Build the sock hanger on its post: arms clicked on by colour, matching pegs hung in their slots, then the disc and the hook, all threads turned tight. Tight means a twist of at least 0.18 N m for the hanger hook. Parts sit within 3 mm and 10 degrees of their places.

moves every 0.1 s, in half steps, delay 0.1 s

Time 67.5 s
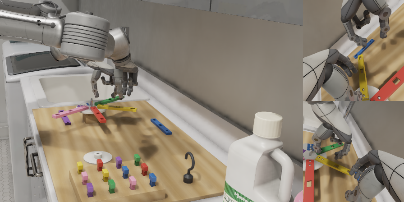C517 R478597574500600501538499593038t514523634i526578635m507577635r489544570e459533462 L461606601500600501402500482046t513481634i526418636m507418635r489457571e388538670

R495476376498534502500 L617508497500488498500e553508434
R492490390498530500500 L619508497500488496500e554512424
R492496435498518500500 L618510495500488496500e553518414
R495498475 L615516496500488496500e552524404
L603540499500488496500e543538401
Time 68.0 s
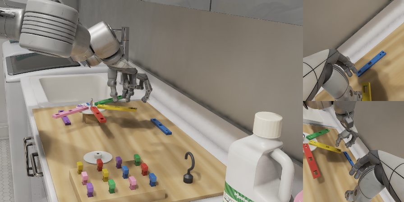C517 R477591545501600501561499579038t514524634i526578635m507577635r489544571e446525438 L492609599500600501404500472046t513481634i526418636m507418635r489457571e402540651

L585564501499490496500e533552401
R498498504500500500500 L549568498500492496500e516556421
L518556498501492494500e509544447
L500534500e501530472
L496510503
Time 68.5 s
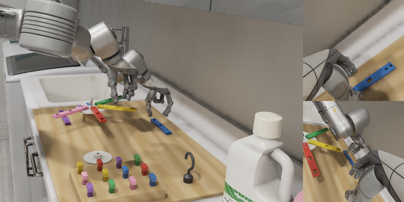C517 R477592545500600500561500579038t514524634i526578635m507577635r489544571e446525438 L511624598500600500407500464046t513481634i526418636m507418635r489457571e410550631

hold
L498500502500500500500
R498500500
hold
hold
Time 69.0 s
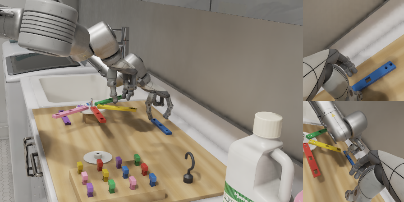C517 R477592545500600500561500579038t514524634i526578635m507577635r489544571e446525438 L511626598501600501407501463046t513481634i526418636m507418635r489457571e409552630

hold
R496496503 L494498503
R495496505 L494498503
L494498503
hold
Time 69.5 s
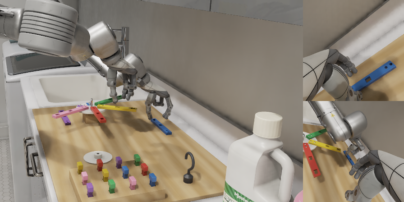C517 R477592545500600500561500579038t514524634i526578635m507577635r489544571e446525438 L511626598501600501407502463046t513481634i526418636m507418635r489457571e409552630

hold
hold
Rt501504500i500496500m500496500 L498510502t501495500i500504500m500504500
R496496500t501505500i500495500m500495500 L500524502t501494500i500505500m500505500
Rt501505500i500495500m500495500 L498526500t501494500i500506500m500505500
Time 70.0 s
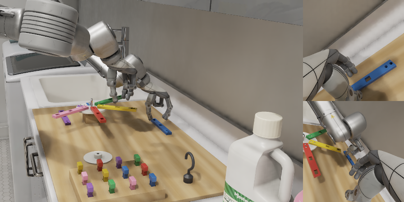C517 R477591545500600500561500579034t514526634i526576635m507575635r489544571e446525438 L511627599501600501407501463041t514478634i526421636m507421635r489457571e409552630

R498498502t501504500i500495500m500495500 L496518500t501496500i500506500m500505500
R498498502t501504500i500495500m500495500 L496508501t501496500i500506500m500505500
Rt501504500i500495500m500495500 L496502501i500506500m500505500
Rt501504500i500495500m500495500 Lt501496500i500506500m500505500
Rt501504500i500495500m500495500 Lt501496500i500506500m500505500
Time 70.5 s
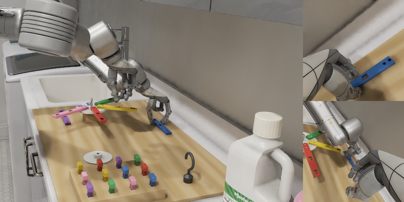C517 R477591545500600500561500579019t516532634i526568636m507567635r489544571e446525438 L511631598501600501407502463026t515472634i526430636m507429635r489457571e409555628

Rt501504500i500495500m500495500 Lt501496500i500506500m500505500
Rt501504500i500494500m500494500 Lt501496500i500504500m500505500
Rt501504500i500494500m500494500 Lt500501500i500501499m500505500
Rt501504500i500494500m500494500 L496500501t500498499i499503499m500501499
Rt501504500i500495499 Lt501492498i499506498m500502498r500500499
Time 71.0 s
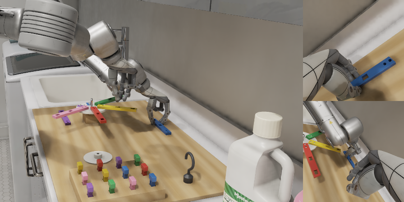C517 R477591545500600500561500579004t517539634i526559636m507558636r489544571e446525438 L511631598501600501407502463019t515471635i526434636m507435636r489457571e409555628

Rt501504500 Lt501486497i499508498m500504498r500500497
Rt501504500i500498500m500499500 Lt502483496i499508498m500506498
Rt501504500 L498496502t501484496r500500497
Rt500502499i499499500m500498499 L498486502t501484496r500500497
Rt501507498i498496499m499496498r500500499 L494472501t501485496i498509497r500500497
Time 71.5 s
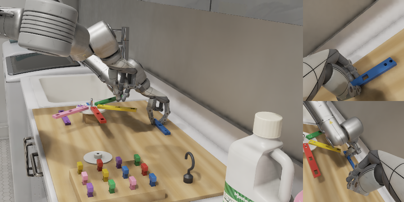C517 R477591545500600500561500579000t517544635i526555636m507555636r489544571e446525438 L511631598501600501407501463017t515469634i526436636m507435635r489456568e409555628

Rt501512496i498494498m499494497r500500497 L483446506t501485496m499507497r500499497
Rt500504499i499497499m500498499r500500497 L468426514t501485496r500499497e495452554
Rr500500497 L436422530t501485496r500499497e479446588
Rt500503499r500500497 L406432545t501485496r500499497e458454610
Rt500503499r500501497 L386446554t501485496e443462614
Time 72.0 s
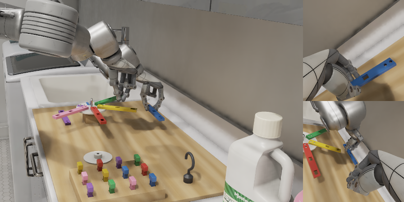C517 R477591545500600500561500579000t518544634i525555636m507553635r489544567e446525438 L502616603502600501407503463017t515469634i526436636m507435635r489455563e407546641

R493500511i500498499 L380460558t501485495r500499498e434470607
R476506549500490500500r500501500 L378466557t501485495r500499499e429474598
R456512591500478500500 L378468555t501485496e424470591
R445512618500474500500 L376470557500502504500t501485496e419470585
R442510626500472500500 L376470559t501485496e411470580
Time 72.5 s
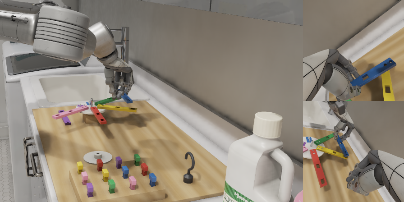C517 R471593558500600500553500585000t517544634i526555636m507553635r489545565e451529445 L471606617503600501407503464017t515469634i526436636m507435635r489454560e388538670

R440512626500472498500 L376468559t501485496m500506498e406470573
R440512622500472498500 L376474555t501485496e403474564
R442510622500472500500 L381496552t501485496e400490556
R442512622500474500500 L391526547t501485496e406508545
R444512622502474500500 L427550533t501485496m499506497e438524525
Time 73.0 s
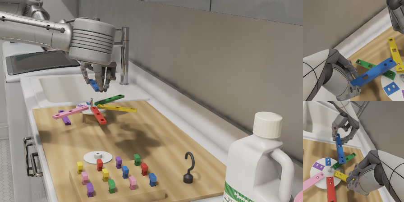C517 R456597591500600499530501596000t518544634i526555636m507553635r489545565e462537476 L440601631503600501407503464017t515469634i526436636m507435635r489454560e362532689

R447514614502474500500 L464560516t501485496e473532509
R461524588502478500500 L490540503t501485496
R475530555502484500500 Lt501485496
R487518523504492499500 L499500494t501485496
R494506503 Lt501485496
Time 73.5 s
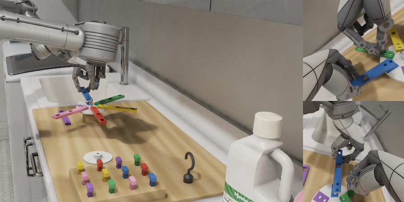C517 R446603615500600499511501599000t518544634i526555636m507553635r489545565e463542503 L433611635501600501407502464017t515469634i526436636m507435635r489454560e354538692

R497500496502500500500 Lt501485496
R499498496 Lt501485496
R500498498500500500500 L498498500t501485496
Lt501485496
Lt501485496
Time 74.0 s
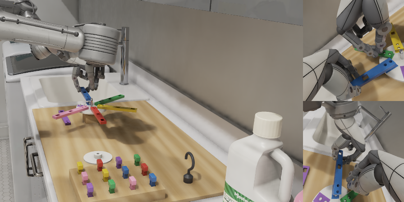C517 R445603615500600500510500599000t518544634i526555636m507553635r489545565e463543504 L433611635501600501407501464017t515469634i526436636m507435635r489454560e354538692

R501498494 L500498496t501485496
R501500492 L503498494t501485496
R501500494 Lt501485496
Lt501485496
Lt501485496
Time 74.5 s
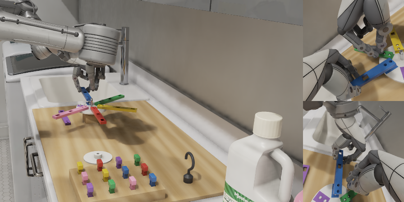C517 R446603615500600500510500599000t518544634i526555636m507553635r489545565e463543503 L434611634501600501407501464017t515469634i526436636m507435635r489454560e354538692

Lt501485496
R497498496 L499498496t500485496
R493500491 L500502496498498500500t500485496
R489504489 L500506496t500485496m500505498
R485508488 L500506496t500485496
R484512486500500498500 L500506496t500485496
R486518486 L498508498t500485496
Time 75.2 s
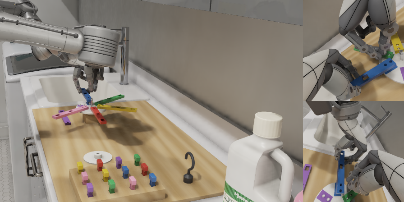C517 R444604613500600500510500599000t518544634i526555636m507553635r489545565e463544502 L434612634501600500407501463017t515469634i526436636m507435635r489454560e354539692

R487522488 L496510498t500485496
R491524493 L498510498t500485496
R495522495 L498508498t500485496
R498520498e498510502 L498504498t500485496
R498516498e498508502 L498502498498498500500t500485496
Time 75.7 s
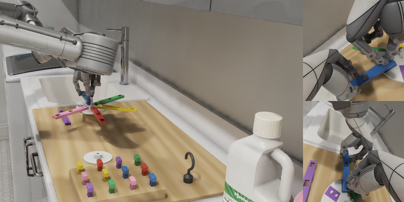C517 R442610611501600500510500599000t518544634i526555636m507553635r489545565e462550501 L434615634501600500407501463017t515469634i526436636m507435635r489454560e354541691

R500514498e498508502 L498506500492498497500t500485496
R499512496 L498508500490500497500t500485496
R499508496t500506498i499496499m499498499 L498506500492502497500t500485496
Rt500503499i499498499m500499499 Lt500485496
Rt501508497i498495498m500497498 Lt500485496i499508497
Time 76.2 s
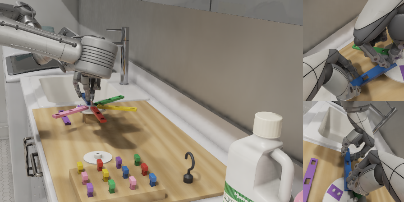C517 R442614611501600500510500599000t518545634i526555636m507554635r489545565e462551501 L434617635503600494407501463017t515469634i526436636m507435635r489454560e351542692

Rt501513495i498493497m500494497r500500498 Lt500485496
Rt501513495r500501497 L499498496t500485496
R498500498502498500500t501512495 L499498496500498500500t500485496
R498502498t501512495r500501497 Lt500485496
R498510498t501512496 L499498496t500485496
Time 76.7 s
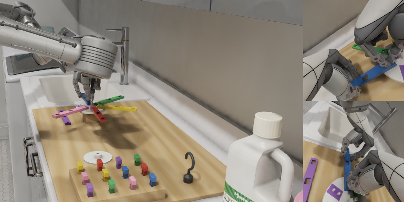C517 R442614611501600500510499600000t518546633i526554635m507552634r489546563e462552501 L434617635503600494407501463017t515469634i526436636m507435635r489454560e351543692

R498518498t501512496 Lt500485496
R499526496t501512496 L499500496498500500500t500484496
R499530496t501513496m499496498 Lt500484496
R500532496498500500500t501512496 Lt500485496
R500526496t501512496 Lt500485496
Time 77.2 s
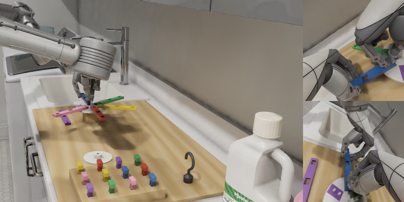C517 R442615612501600502509498600000t518546634i526554635m507552634r489546561e461553501 L433617634504600493408501462017t515469634i527436636m507435635r489454560e351543692

R500508496t501512495 L502496496504500500500t500485496
R499486496t501512495 L503490494508500503500t500485496
R499456496t501512495 L501486494t500485495
R497438496t501512495 L497486494t500485496
R497456496t501512496 Lt500485496
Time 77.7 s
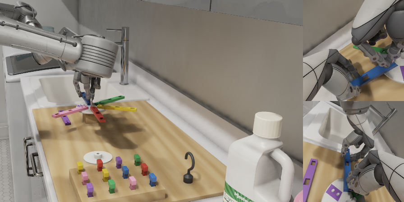C517 R442611612501600500509500600000t518546633i526555635m507552634r489546561e462550501 L434616635502600496408501462017t515469634i527436636m507435635r489454560e353542692

Rt501512496 L497496496t500485496
R498496498t501512496 Lt500485496
Rt501512495 Lt500485496
Rt501512495 Lt500485496
Rt500503499i499497499m499500500r500501498 Lt500485496
